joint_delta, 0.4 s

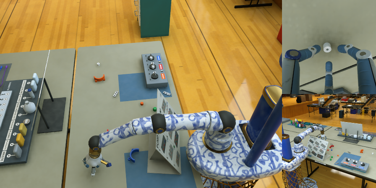R joints 0 76 0 39 0 53 -29, 758 10 842, 21 1 -98, 85 49 19, 46, tips 0 -30 147, 27 16 147, -27 16 147. Torso joints 579. Base. Camera 551 718 2166, -7 -68 -73, -99 12 -1

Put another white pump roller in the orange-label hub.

R503530501481500488498469t500514500i487492500m514492500
